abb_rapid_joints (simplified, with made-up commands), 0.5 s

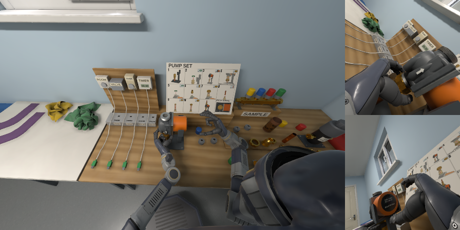R joints 90 12 -54 70 126 -91 -52, 421 -265 201, 27 96 0, 68 -19 71, 89, tips 15 -5 124, 24 99 125, 6 98 126, -10 40 66, -21 39 59. L joints 68 -9 -119 74 74 55 14, 471 -78 131, 82 -57 -1, -57 -82 0, 60, tips 15 -9 125, 24 -84 125, 6 -84 125, -10 -40 64, -21 -39 58. Torso joints 685. Base. Head -14 49. Camera 107 -22 693, 64 -16 -75, -25 -97 0
T_ROB_R: MoveAbsJ [89.7,11.9,-53.9,69.7,125.6,-91.3,-52.4], v10, fine, tool0;
T_ROB_R: g_MoveTo 88.5;
T_ROB_R: Set_thumb [14.8,-5.0,124.2];
T_ROB_R: Set_index [23.6,98.5,125.2];
T_ROB_R: Set_middle [6.1,98.5,125.7];
T_ROB_R: Set_ring [-9.5,40.0,65.9];
T_ROB_R: Set_little [-21.4,39.3,59.5];
T_ROB_L: MoveAbsJ [68.4,-8.9,-118.5,74.4,74.4,54.9,13.6], v10, fine, tool0;
T_ROB_L: g_MoveTo 60.3;
T_ROB_L: Set_thumb [15.3,-9.1,124.7];
T_ROB_L: Set_index [23.6,-84.3,125.4];
T_ROB_L: Set_middle [6.1,-84.3,125.1];
T_ROB_L: Set_ring [-9.8,-40.4,64.1];
T_ROB_L: Set_little [-21.1,-39.1,58.4];
Set_torso [684.5];
Set_base [0.0,0.0,0.0];
Set_head [-14.4,48.8];

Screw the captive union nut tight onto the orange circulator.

T_ROB_R: g_MoveTo 88.4;
T_ROB_R: Set_thumb [14.7,-5.4,123.9];
T_ROB_R: Set_index [23.5,98.5,125.2];
T_ROB_R: Set_middle [6.0,98.3,125.7];
T_ROB_R: Set_ring [-9.6,39.9,65.9];
T_ROB_R: Set_little [-21.1,39.1,59.4];
T_ROB_L: MoveAbsJ [59.8,20.1,-117.8,84.2,79.5,28.1,32.3], v300, fine, tool0;
T_ROB_L: Set_thumb [15.4,-9.2,124.7];
T_ROB_L: Set_index [23.6,-84.8,125.4];
T_ROB_L: Set_middle [6.1,-84.4,125.0];
T_ROB_L: Set_ring [-9.8,-40.4,65.6];
T_ROB_L: Set_little [-20.7,-38.9,59.5];
